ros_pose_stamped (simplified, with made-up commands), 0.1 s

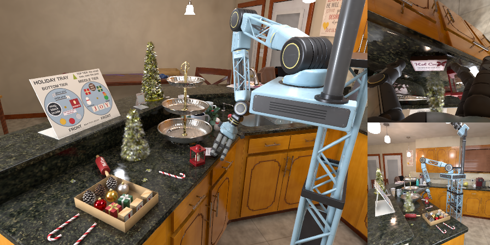R 467 -142 40, 42 24 -88, -46 89 3, 115, tips 0 -71 176, 30 124 157, 0 68 178, -30 121 161. Base. Camera -94 1044 681, 52 -78 -35, -83 -56 1
pose: {position: {x: 0.4670, y: -0.1418, z: 0.0401}, orientation: {x: -0.225, y: 0.943, z: 0.070, w: 0.237}}
gripper: {position: 0.1153}
thumb: {thumb_x: 0.0000, thumb_y: -0.0707, thumb_z: 0.1756}
index: {index_x: 0.0303, index_y: 0.1245, index_z: 0.1572}
middle: {middle_x: 0.0000, middle_y: 0.0679, middle_z: 0.1776}
ring: {ring_x: -0.0303, ring_y: 0.1206, ring_z: 0.1607}
base: {forward: 0.0000, left: 0.0000, turn_left: 0.000}

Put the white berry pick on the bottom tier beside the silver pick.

pose: {position: {x: 0.4632, y: -0.1468, z: 0.0536}, orientation: {x: -0.225, y: 0.942, z: 0.071, w: 0.237}}
gripper: {position: 0.1150}
thumb: {thumb_x: 0.0000, thumb_y: -0.0704, thumb_z: 0.1757}
index: {index_x: 0.0303, index_y: 0.1245, index_z: 0.1575}
middle: {middle_x: 0.0000, middle_y: 0.0683, middle_z: 0.1775}
ring: {ring_x: -0.0303, ring_y: 0.1245, ring_z: 0.1573}
base: {forward: 0.0001, left: 0.0000, turn_left: 0.000}
